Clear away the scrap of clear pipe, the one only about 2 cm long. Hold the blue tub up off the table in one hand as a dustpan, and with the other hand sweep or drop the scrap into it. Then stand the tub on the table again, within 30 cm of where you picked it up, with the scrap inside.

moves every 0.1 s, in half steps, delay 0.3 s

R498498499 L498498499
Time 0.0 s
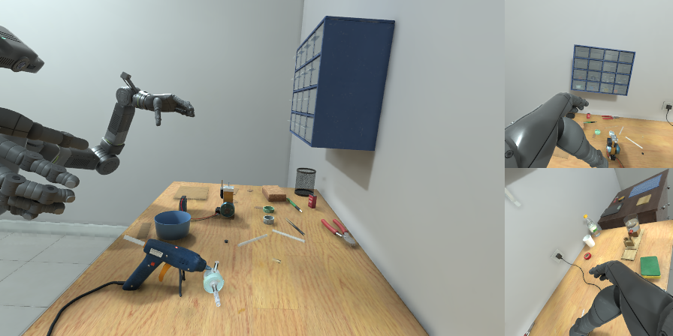C514 R446522332580539545539522411096t515488623i521606624m504606625r487607622l472604602e358514268 L434516490553557438416542466096t515512623i521394624m504394625r487393622l472396602e350567529

hold
Li501500500r500511501l500502501
Li502500500m501500500r500542494l502524507
Li502500500m502500500r502563467l506554496
Lr503550448l507560468
Ll505537455
Ll501510465
Ll500500486
Lr500499495l500499494
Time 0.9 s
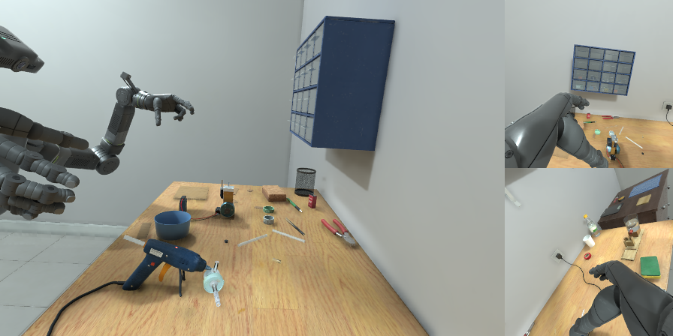C514 R446522332580539545539522411096t515488623i521606624m504606625r487607622l472604602e358513268 L434516490553557437416541466096t515512623i523395624m506394625r490460580l478459586e350567529

Rm500498500
Ri498500500m500481499r500489501l500498501
Ri496500500m500456485r500458494l502476507
Ri495500500m502445462r502437467l506446496
Rm502460457r503451448l507440468
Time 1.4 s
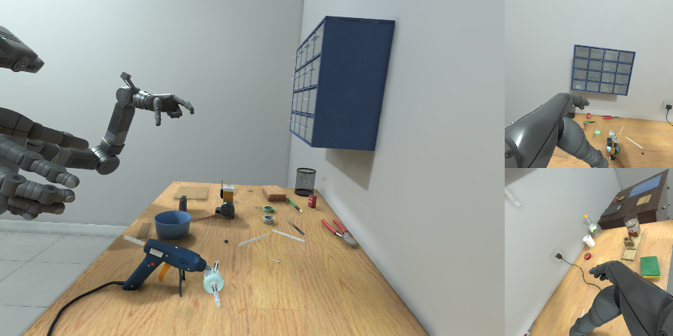C514 R446522332580539545539522411096t515488623i521606624m504604625r487606622l472604602e358513268 L434516490553557437416541466096t515512623i523394624m506394625r490460567l479461560e350567529

Ri498500500m502484470l505463455
Rm501496488l501490465
Rm500499494l500500486
Ri500499500m500500495r500500495l500501494 Li500502501
R504494501506500502500t500506501i500494501 L498502493t500494501i500509501m500506500
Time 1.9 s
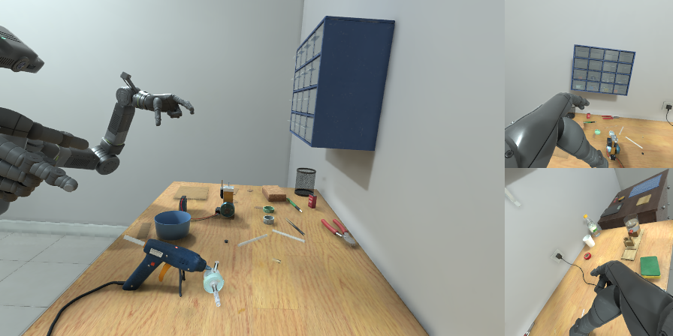C514 R446522332580539545539522411072t515488623i516605624m506544580r490540572l479538570e358513268 L434516490553557437416541466096t515512623i523394624m506394625r490460566l479461560e350567529

R514488503513500506500t500511501i500489501 L498508480501500503500t500489501i500514501m500512500
R523484506522498511500t500512501i500486498 L499516466503498503500t500488501i501512500m500512500
R531480508530494516500t500511499i500486492 L500522456503498505500t500487500i501510500m500512500
R534480511542490520500t500511493i500486484 L501528448504498506500t500488500i500511500m500512500
R536480512551486525500t500513485i500489486 L501532439504498508500t500487500i500511500m500512500
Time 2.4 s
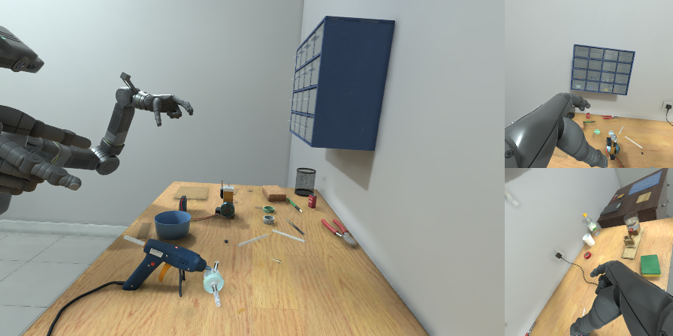C514 R448521333579539547538528412059t515496624i515596625m506544574r490540566l479539560e359511269 L434518488553558438415541466084t515504624i523407626m506403625r490460566l479461560e350567529

R533484515558482528500t500510484i501490491 L501534433506498508500t500487500i500511500m500512500
R528486516563478527500t501509489i502490497 L502536431506498508500t500489500i500512500m500512500
R522490516566478524500t501511495i501490499 L502538429506498508500t500490500i500506500m501511500
R518490515566478522500t501510498i500495500 L501540429506498508500t500497500i500505500m501505500
R515490513568482518500t501510499i500496500 L503538427504498508500t500497500m500503500
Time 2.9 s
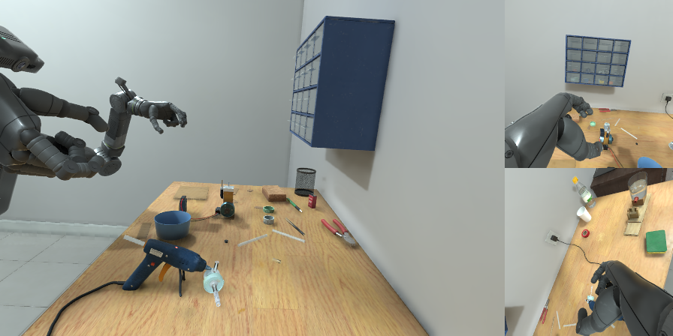C514 R456517337566531568537566435029t516515609i516574608m506544574r490540566l479539560e364514269 L434526474551563441414537466047t515484624i524423626m506422625r490460566l479461560e354568527

R513490511568484516500t500501499i501495498m500500499r500500499l500500499 L507536429506498508500t500501500
R515492507571490515500t500495500i500498500m500500501r500501500l501500500 L513536430506498508500t500493499i499504499m500505499r500500499l500500499
R515492505571496513500t500499501m500500501 L517534430506498508500t500498500i500501500m500501500r499500500l501500500
R514494503571504515500t501503501 L520534429506498508500t500495499i500502499m500502499r500500499
R512494502571510515500 L518534428506498508500t500501500i500498500m500498500r500500501
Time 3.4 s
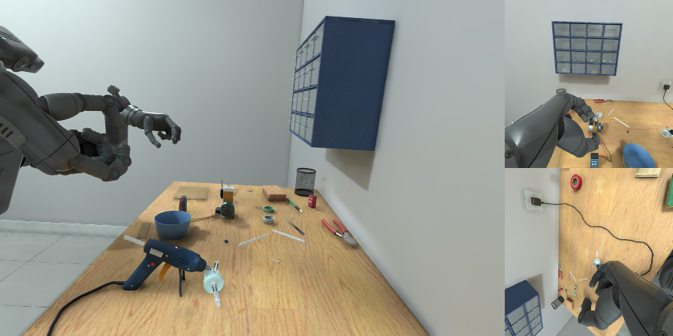C514 R460514341551496586529595487013t517526606i518564606m506544573r490540566l478539559e369529266 L436536457547569445412533466033t515478624i524431626m506430625r490460566l479461560e366569521

R507496504568510518500t500502499i500497499 L513534430504498508500
R499498508569508521500t501509496i502490496m500500497r500500498l500500498 L509538434504498508500
R494500511568504523500t500502500i500500501m500500499r500499500l499500500 L505542434504498508500
R494500513567500527500m500500501 L502546435506498508500r500500499
R499498515566498528500i499505502r500500501l500500501 L496548437506498508500
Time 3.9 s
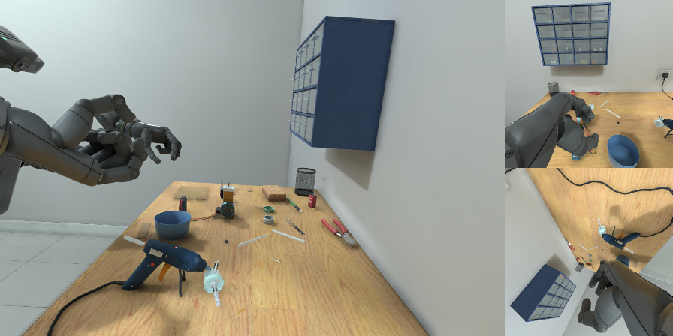C514 R464511340558456568517589542010t518528606i518563607m506543574r490541566l479539560e371549265 L440545440543574449411528465029t515475624i523431625m506431625r490460567l479461560e380570510

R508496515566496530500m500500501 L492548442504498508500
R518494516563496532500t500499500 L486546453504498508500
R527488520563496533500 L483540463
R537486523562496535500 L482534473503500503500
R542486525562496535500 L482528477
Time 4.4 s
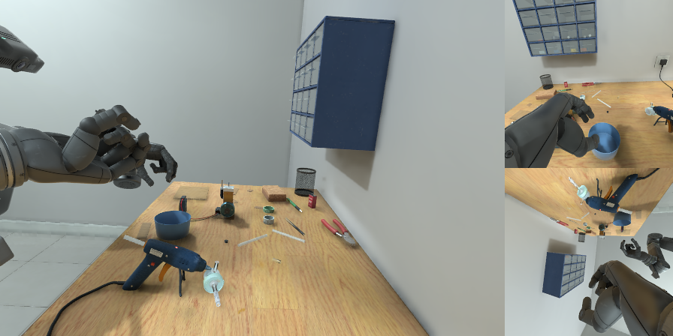C514 R465511342571441538499554584009t518530606i518564608m506543574r490540566l479539560e373560267 L440557425539579452409523465030t515476624i523431625m506431625r490460566l479461560e388574499

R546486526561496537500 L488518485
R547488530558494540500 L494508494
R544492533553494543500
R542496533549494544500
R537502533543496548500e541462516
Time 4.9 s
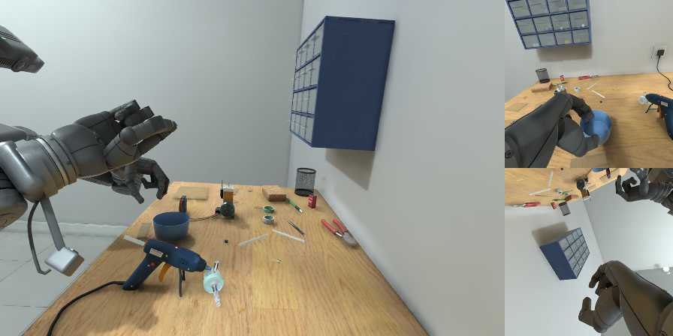C514 R476509346587453512487502599010t518529606i518564608m506543574r490540566l479539560e383557270 L437564419537581454409522465030t515476624i523431625m506431625r490460566l479461560e389578496

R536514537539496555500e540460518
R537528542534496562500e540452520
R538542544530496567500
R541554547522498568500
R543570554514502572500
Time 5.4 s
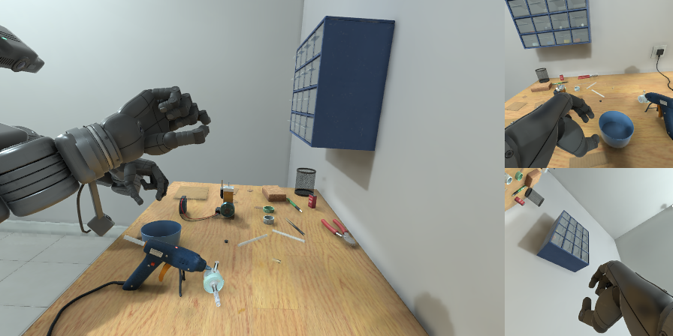C514 R487511354599488504492461592010t518529606i518564608m506543574r490540566l479539560e393547274 L437564418537581454409522465030t515476624i523431625m506431625r490460566l479461560e389578496

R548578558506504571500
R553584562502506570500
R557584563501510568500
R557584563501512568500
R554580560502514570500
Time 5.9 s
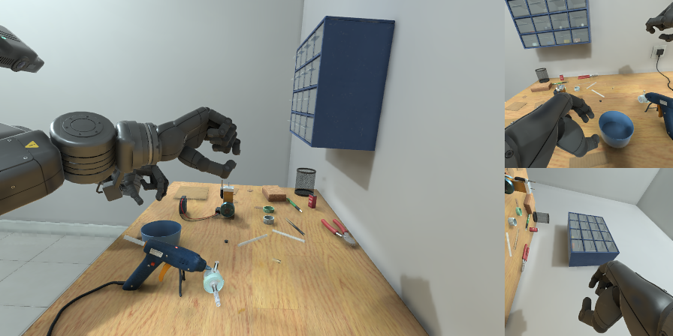C514 R498529366590544504520451585010t518529606i518564608m506543574r490540566l479539560e406536285 L437564418537581454409522465030t515476624i523431625m506431625r490460566l479461560e389578496

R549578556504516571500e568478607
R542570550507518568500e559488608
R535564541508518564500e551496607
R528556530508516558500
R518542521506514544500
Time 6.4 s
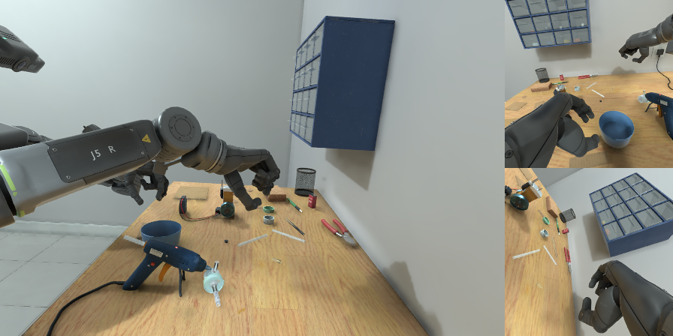C514 R510552379551586497553472580010t518529606i518564608m506543574r490540566l479539560e422530308 L437564419537581454409522465030t515476624i523431625m506431625r490460566l479461560e389578496

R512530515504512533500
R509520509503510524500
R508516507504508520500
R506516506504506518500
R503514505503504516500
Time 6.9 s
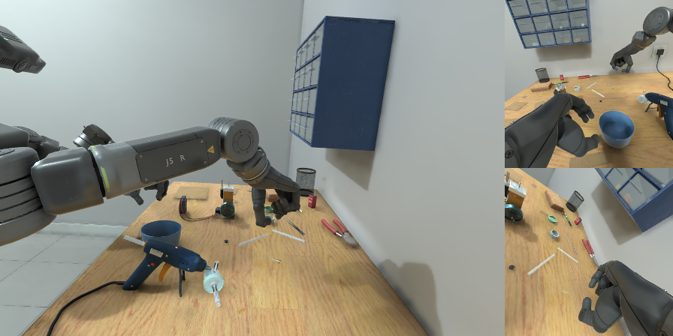C514 R515564386512599498569493572010t518529606i518564608m506543574r490540566l479539560e429531327 L437564419537581454409522465030t515476624i523431625m506431625r490460566l479461560e389578496

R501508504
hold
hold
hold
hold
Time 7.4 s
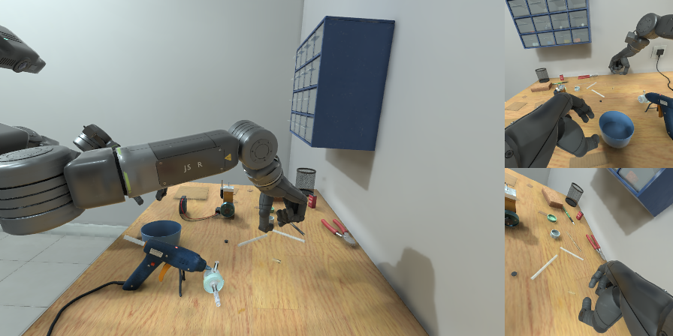C514 R516568387500600500572500569010t518529606i518564608m506543574r490540566l479539560e431532336 L437564419537581454409522465030t515476624i523431625m506431625r490460566l479461560e389578496

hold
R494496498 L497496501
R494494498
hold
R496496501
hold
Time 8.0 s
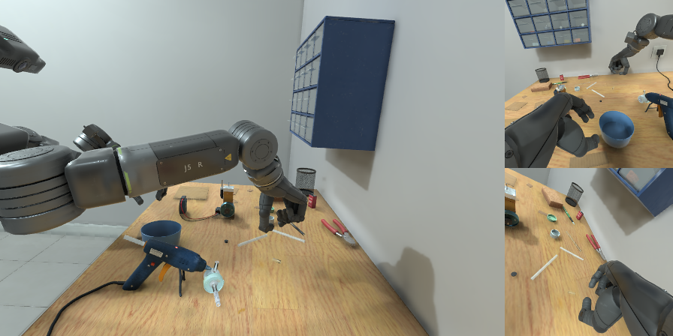C514 R516567387500600500572500569010t518529606i518564608m506543574r490540566l479539560e431532335 L437564419537580454409522465030t515476624i523431625m506431625r490460566l479461560e389578496

L498498499
R497502501 L498498493e502496501
R498514506500498500500 L500502481500502500500
R501530509500496500500 L503506467500504500500
R504542512500494500500 L504510457500504500500
R506548513500494500500 L506512451500504500500
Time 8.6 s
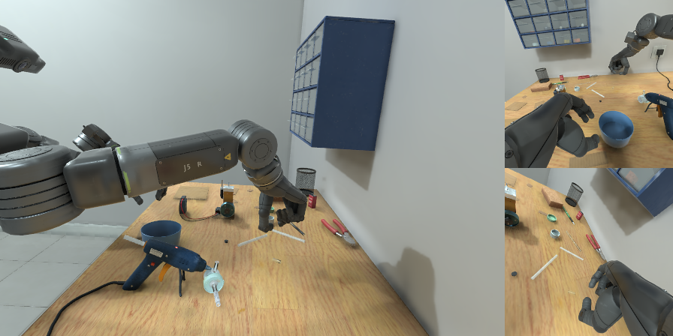C514 R516568387500600500572500569010t518529606i518564608m506543574r490540566l479539560e431532335 L437564417537580454409522465030t515476624i523431625m506431625r490460566l479461560e390577495

R506548515500494500500 L506514449500506500500
R504550512498494499500 L504520449500506500500
R503548509 L504530457500504500500e503514478
R500546506 L503538467498504499500e496520488
R499538504 L499542483e487524500
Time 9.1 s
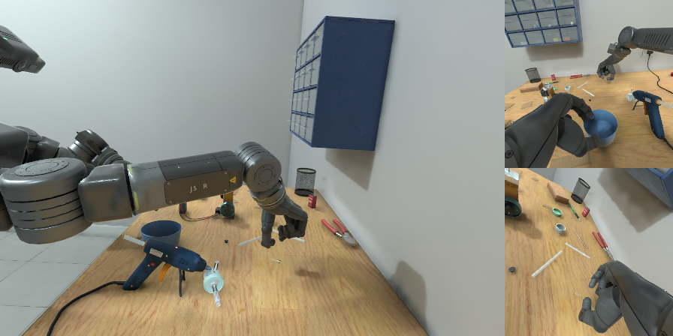C514 R518580390500600500568500573010t518529606i518564608m506543574r490540566l479539560e432538341 L438568406535581452407522469030t515476624i523431625m506431625r490460566l479461560e393579486

R497532503 L498542493e484526505
R497520501 L498534499500500500500e483520507
R496512501 L498524499e485514506
L497512501
hold
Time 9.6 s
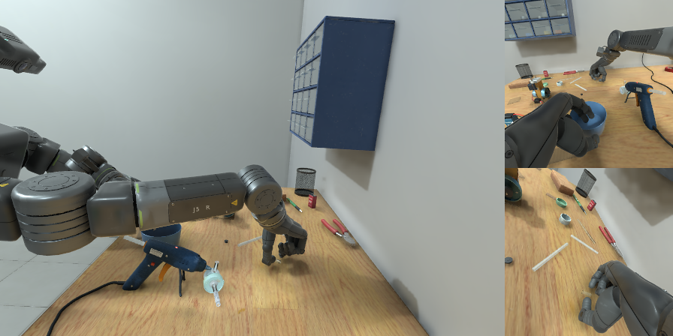C514 R519589391500600499568501573010t518529606i518564608m506543574r490540566l479539560e432543343 L439578401534580451407521471030t515476624i523431625m506431625r490460566l479461560e391584486

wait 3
Rt500502500i500499500 Lt500499500i500501500m500501500
Rt500505500i500495500 Lt500496500i500504500m500504500
hold
Ri501496501 Lt500496500i500504500m500504500
Rt500502500i501495500 Lt500497500i500504500m500504500
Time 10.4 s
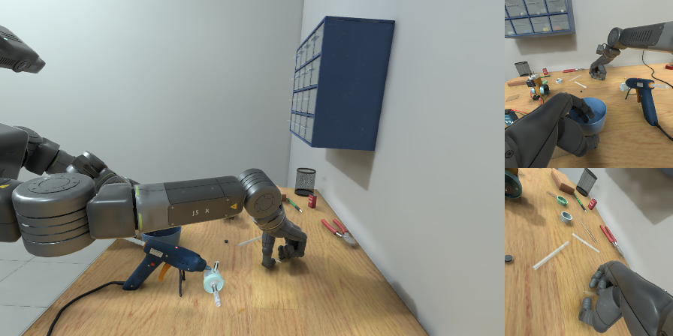C514 R519590391500600500568500573007t518531606i518563607m506543574r490540566l479539560e432544343 L439580401534580451407521471027t515474624i523432625m506432625r490460566l479461560e390585486

Lt500497500i500504500m500504500
Rt500502500i500495500 Lt500497500i500504500m500504500
Rt500502500i500496500 Lt500497500i500504500m500504500
Rt500503500i500496500 Lt500497500i500504500m500504500
Rt500499499i500499499 Lt500497500i500505500m500504500
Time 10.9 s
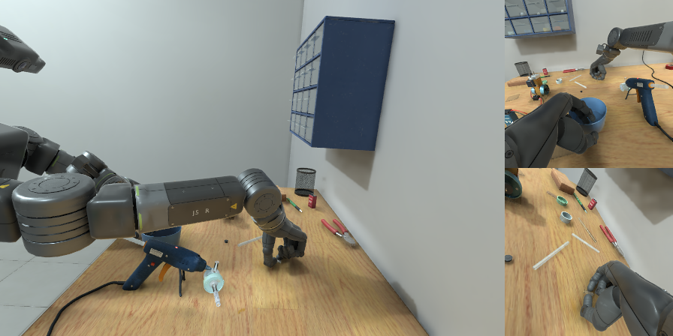C514 R519590391500600500568500573000t518536606i519556607m506543574r490540566l479539560e432544343 L439580401534580451407521471016t515469624i523438625m506438625r490460566l479461560e390585486

Rt501502498i501497498m500500498r500500498l500500499 Lt500497500i500505500m500504500
Rt501505496i501494496m500500497r500500497l501500497 Lt500497500i500505500m500504500
Rt500507497m500500497 Lt500496500i500505500m500505500
Rt500507497i501493497m500500497r500500497l501501497 Li500504500m500505500
Rm500500497r500500497 Lt500499500i500501500m500501500
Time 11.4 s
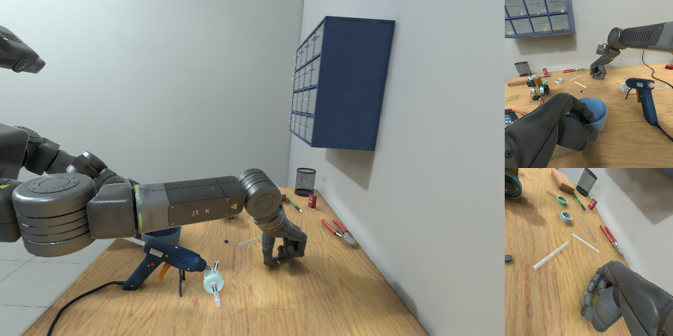C514 R519590391500600500568500573000t518536606i519554607m506543572r490540565l479539558e432544343 L439580401534580451407521471004t516464624i523445626m506445625r490460566l479461560e390585486

Rm500500497l500500498 Lt500494498i499503498m500502498r500500499l500500499
Rm500500497r500500497l500500498 Lt501488496i499505497m499504497r500500497l500500497
Lt501486495i498506497m499505497
Ri502493495m500500497r500500497l500501498 Lr500500497l501500497
Li498507497m500506497r500500497
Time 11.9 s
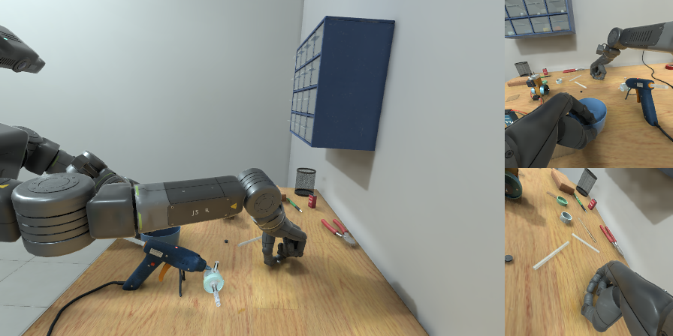C514 R519590391500600500568500573000t518537605i519554608m506543568r491540561l479540554e432544343 L439580401534580451407521471000t515463624i524448625m506447625r490460565l479461558e390585486

Rm500500497r499501498l500501498 Lr500500497l501499498
Li499507498r500500497l500500498
hold
Rm500501499r500501499l500501499 Lr500499497l500500498
hold
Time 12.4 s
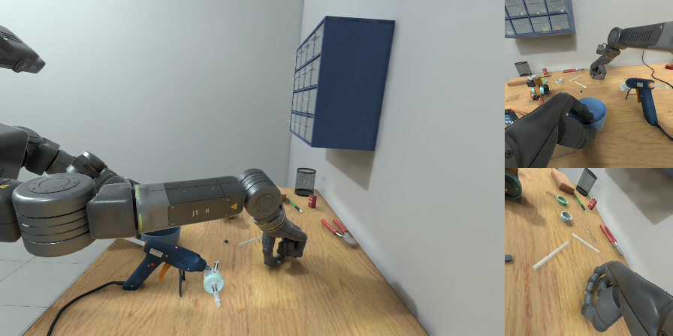C514 R519590391500600500568500573000t518537605i521553608m507544564r490541557l479541552e432544343 L439580401534580451407521471000t515462624i523448625m507447625r490460560l479460554e390585486

hold
Rm500501500r500502499 Lr499499499l500499499
R496500501
hold
Lr500499499l500499499
hold
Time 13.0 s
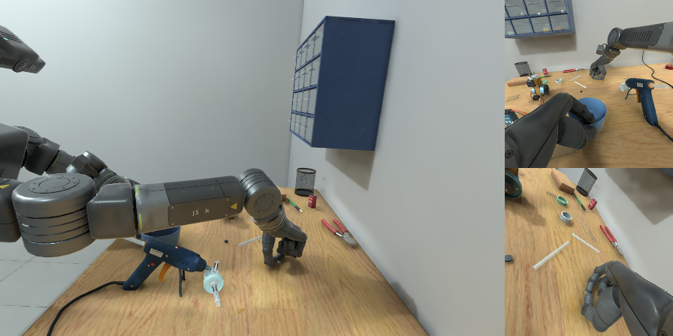C514 R519590391500600500568500573000t518537605i521553607m507545563r490543556l478542551e432544343 L439580401534580451407521471000t515462624i523448625m507447625r490459557l479459552e390585486

hold
R494492500t502506498 L500482500r500498499
R494482500 L500466500
R494472500502500501500t501505498 L509448497t502489496m499505498
R492462499504500501500 L523444495
R484448497508498507500 L549450491i499506498
R477434494515498513500 L568464487m500504498e525466483
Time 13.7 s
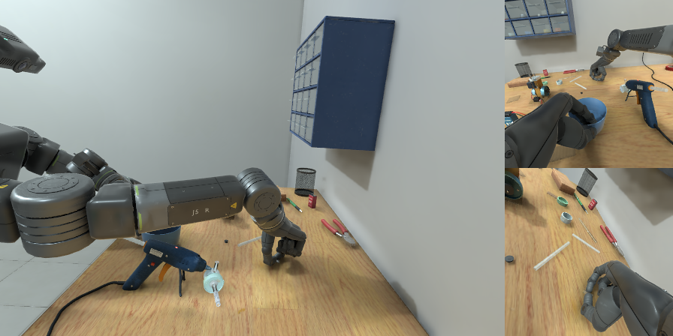C514 R518589391500600499568501573000t518537606i521553607m507545563r490543556l478542551e432543342 L439576401534580451407521471000t515462624i523448625m507447625r490457556l478458551e393583485

R467416491523498520500 L581480485e521472482
R455410489528500524500 L583488485e517478480
R441412489531498527500e494478448 L580496487e514486477
R426424488533498528500e489492425 L574498487e514488477
R410438491533498528500 L558498490e511490480
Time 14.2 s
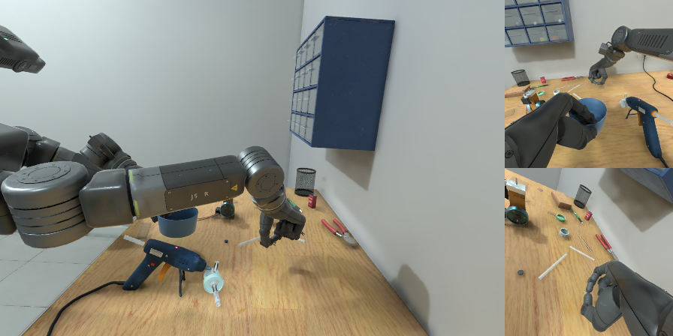C514 R514574391490599511567499574000t518537606i521553607m507545563r490543556l478542551e432537338 L454567398533581451407521471000t516462624i524448626m507447625r490457556l478458551e399575480

R398452496533498528500 L542498493
R398478508529498527500 L522498497
R413500522526498523500 L508498501
R435518531518498516500
R459522528
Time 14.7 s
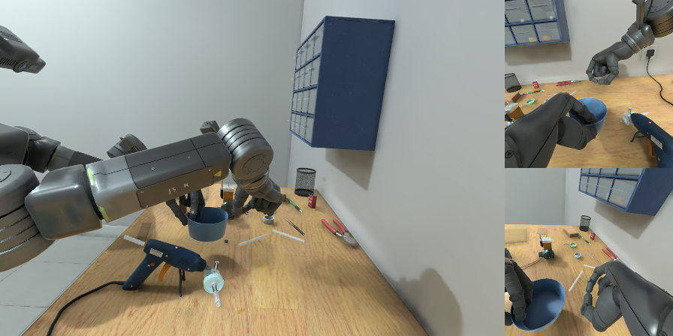C514 R494558389469588536567494574000t518537606i521553607m507545563r490543556l478542551e427539316 L469567395533581451407521471000t516462624i524448626m507447625r490457556l478458551e401572475

R477516518 Lt501490497
hold
hold
hold
R497498503
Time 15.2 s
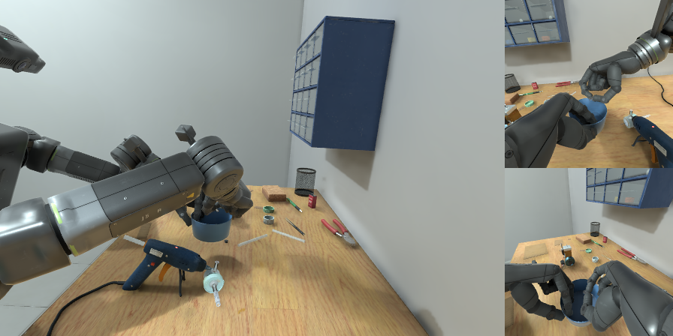C514 R482562395461581544567492574000t518537606i521553607m507545563r490543556l478542551e424545310 L470567396534580451407521471000t516463624i524448626m507447625r490457556l478458551e401573475

Rt502505498
Rt501502499i500497498
Rt499500500i500499500
Rt499499500i500501500
Rt500498500i500502500
Rt500497500i500503500
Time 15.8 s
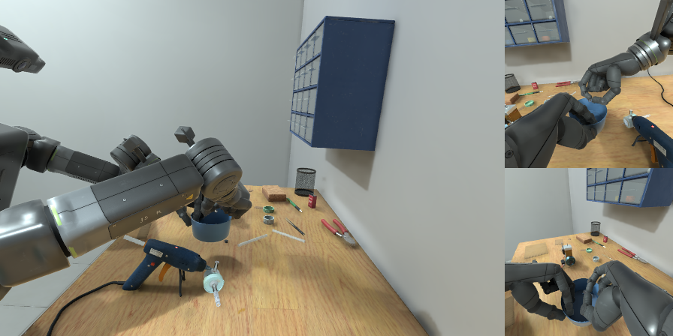C514 R482562395461581544567492574000t519536606i521553607m507545563r490543556l478542551e425545310 L469567395534580451407521471000t516463624i524448626m507447625r490457556l478458551e401573475

Rt500494500i499508500m500499504r500499502l500499501
Rt499492501i498510500m500498507r500498506l501498505
Rt499495500i498508500m500498508r500499504l500498504
Ri498505500m500500506r500497504l501498504
Rm500500504r500498504l501498503
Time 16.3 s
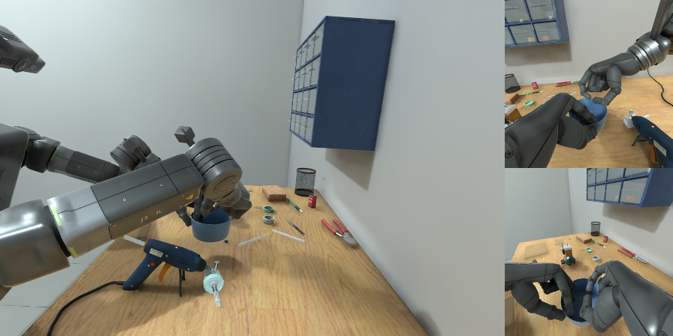C514 R482562395461581544567492574005t518531606i520559607m507544565r490542557l478541551e425545310 L469567395534580451407521471000t516463624i524448626m507447625r490457556l478458551e401573475

Rl501499503
hold
Rm500500501r500500502l500500501
Rl500500501
Rr500501501
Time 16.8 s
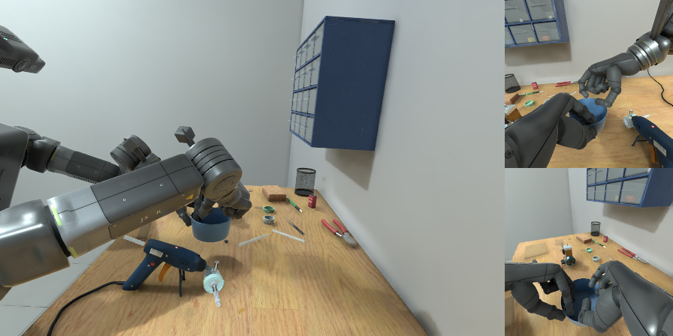C514 R482562395461581544567492574012t517528606i518566607m506543573r490539564l479538558e425545310 L469567395534580451407521471000t516463624i524448626m507447625r490457556l478458551e401573475

Rr500501501l500501501
hold
hold
R499496502
hold
hold
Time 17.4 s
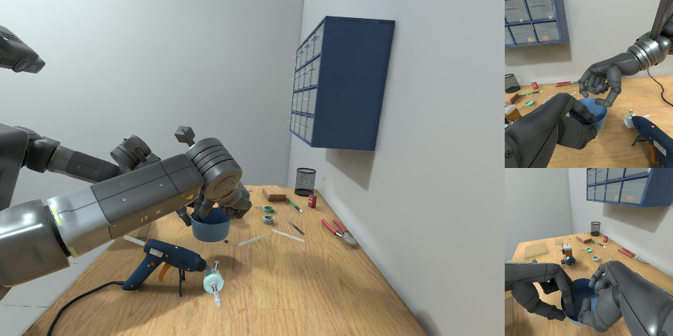C514 R482562395461581544567492574012t517528606i518566607m506543574r490540566l479539559e425545310 L469567395534580451407521471000t516463624i524448626m507447625r490457556l478458551e401573475

hold
R492480491t500497500i499503500 L489498503
R484460480t499491501i498509500 L477498505
R473442461t498490500i498510500e485474470 L463498509
R463436448e480472460 L451498509
R455434432t500497500e471474448 L439500511
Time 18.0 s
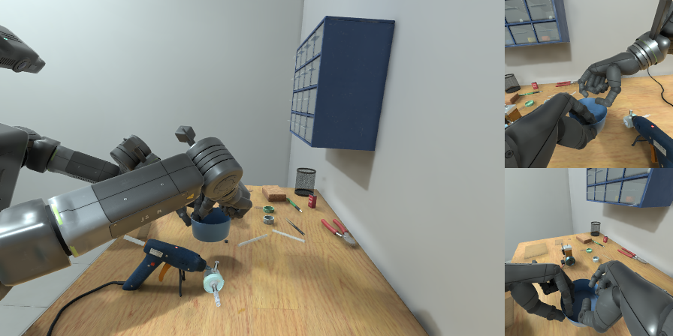C514 R481560394461581544567492574014t517526606i517568607m506543574r490540566l479539559e424544309 L469567396534580451407521471000t516463624i524448626m507447625r490457556l478458551e401573476

R451440425e466482444 L428502514t502489496
R453446427 L420504518
R458452436 L414510518e481520525
R466462451 L419518515e478522522
R474472464 L430528515499500502500e476526522
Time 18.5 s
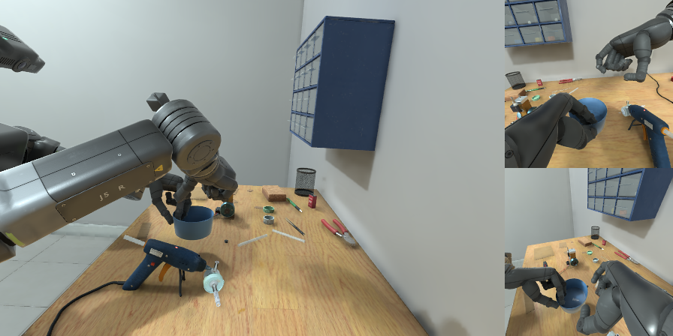C514 R472546379461581544567492574028t516517607i516577608m506543574r490540566l479539559e416538296 L455568398534580451407522471000t516462624i524448626m507447625r490457556l478458551e398577480

R483484482 L451538509e475530517
L473542506e476530515
L489538503e480524510
L495530503e484518509
L497514501e492510506
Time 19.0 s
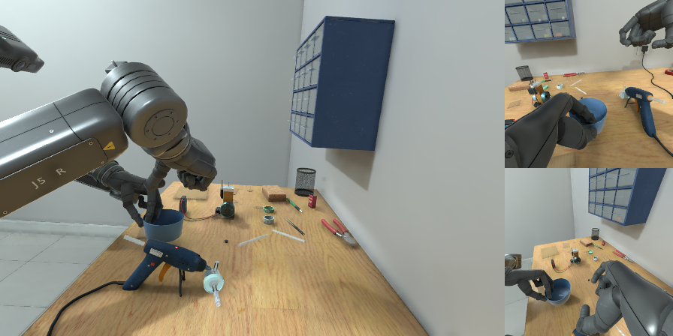C514 R466539369461581544567492574028t516517607i516577608m506543574r490540566l479539559e412537291 L439574401534580451407521470000t516462624i524448626m507447625r490457556l478458551e392583485

Le497504503
L497498501
hold
hold
hold
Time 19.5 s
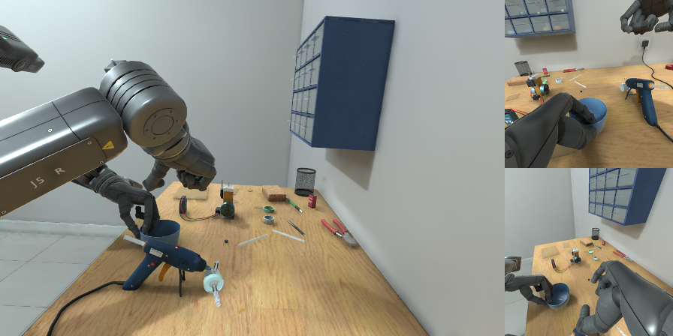C514 R466539369461581544567492574028t516517607i516577608m506543574r490540566l479539559e412537291 L439580401533580451407521471000t516462624i524448626m507447625r490457556l478458551e390585486

Lt501492498i499505498m499503499
Lt500497499i500502499m500501499
Lt500501500i500499500m500499500
Lt500501500i500498500m500499500
Lt500501500i500498500m500498500
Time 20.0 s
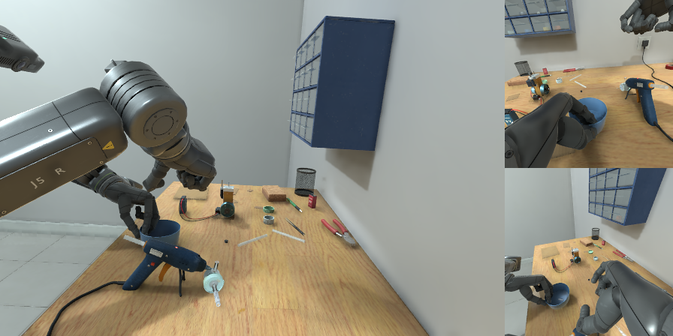C514 R466539369461581544567492574028t516517607i516577608m506543574r490540566l479539559e412537291 L439580401533581451407521471000t516463624i524449625m506447625r490457556l478458551e390585486

Lt500502500i500497500m500497500
Lt500505500i500493500m500493500r500501501l500501501
Lt500511500i500487500m500488500r500501502l501502503
Lt500508500r500502506l501502505
Lt500504500r500501504
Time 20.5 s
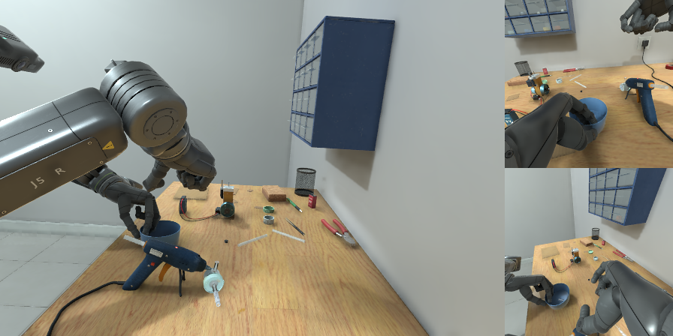C514 R466539369461581544567492574028t516517607i516577608m506543574r490540566l479539559e412537291 L439580401533581451407521471006t515466624i524445625m507444625r490457556l478459551e390585486

Lr500501506
Lr500501505l500500502
L497496501r500502503
L495480503r500500502l500500502
L490462505i499500500r500500501
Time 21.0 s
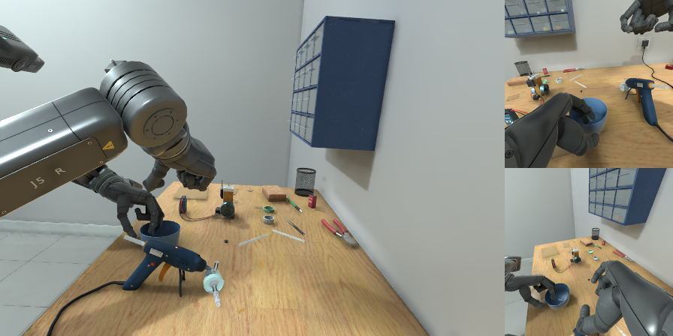C514 R466539369461581544567492574028t516517607i516577608m506543574r490540566l479539559e412537291 L439580401533580451407521471026t515474624i524433625m507433625r490459563l479461556e390585486

L480442508l500500502
L470434513e524466497
L460424518e526458498
L452424524e525454500
L450428523e524438510
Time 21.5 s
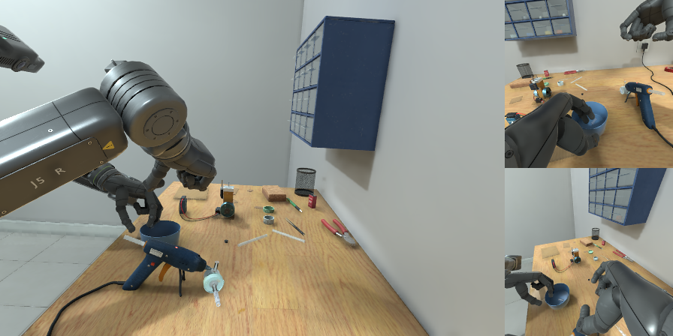C514 R466539369461581544567492574028t516517607i516577608m506543574r490540566l479539559e412537291 L436572402533580451407521471026t515474624i523433625m507433625r490460566l478461559e393581485

R497498501 L453438522e522424524
L462450519500500500500e513422530
L469462517e508436528
L480476510e503462518
hold
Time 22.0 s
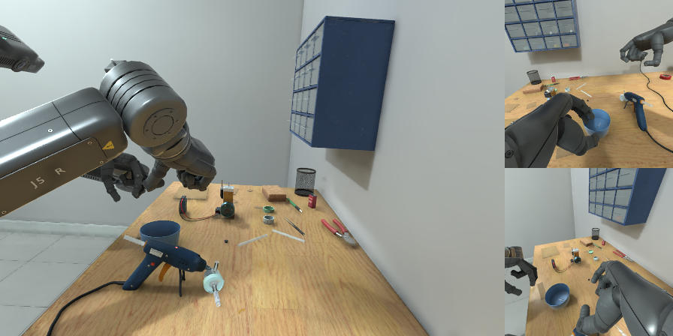C514 R466539369461581544567492574028t516517607i516577608m506543574r490540566l479539559e412537291 L426556407534580451407521471026t515474624i523433625m507433625r490460566l478461559e399565488

hold
hold
hold
hold
hold
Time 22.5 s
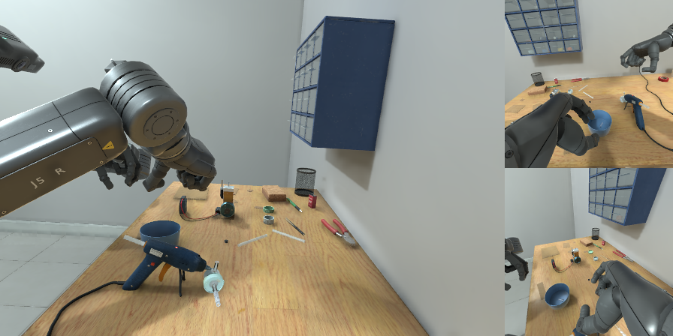C514 R466539369461581544567492574028t516517607i516577608m506543574r490540566l479539559e412537291 L423552409534580451407521471026t515474624i523433625m507433625r490460566l478461559e399560490

hold
hold
hold
hold
hold
